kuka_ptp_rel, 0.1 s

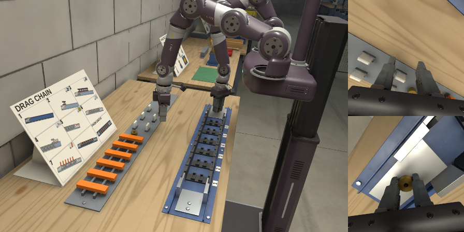R joints -7 33 72 92 0 -18 43, 246 -167 27, 0 0 -100, 59 81 0, 27. L joints -7 70 -8 103 0 14 30, 466 137 81, 0 0 -100, -38 92 0, 42. Torso joints 859. Base. Camera 160 1268 656, 20 -88 -44, -97 -25 7

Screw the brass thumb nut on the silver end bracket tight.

R: PTP_REL {A1 -0.01, A2 -0.02, A3 0.10, A4 0.26, A5 -0.08, A6 -0.75, A7 12.18}
R: GRIP(1.2)
